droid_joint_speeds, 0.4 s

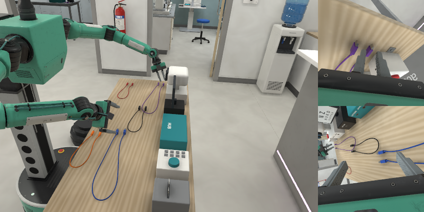R joints 66 78 -86 120 96 -28 41, 527 -267 974, 42 64 -64, -1 -70 -71, 110. L joints 67 59 -84 72 -84 48 -71, 707 462 862, 37 -27 -89, 92 25 31, 23. Torso joints 686. Base. Camera 775 -1107 1573, -5 85 -52, 100 8 4

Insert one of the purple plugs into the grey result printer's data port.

[0.00, 0.00, 0.00, 0.00, 0.00, 0.00, 0.00, 0.00, -0.07, -0.08, 0.00, -0.11, 0.02, -0.06, -0.07, 0.79, 0.000, 0.000, 0.000, 0.000]
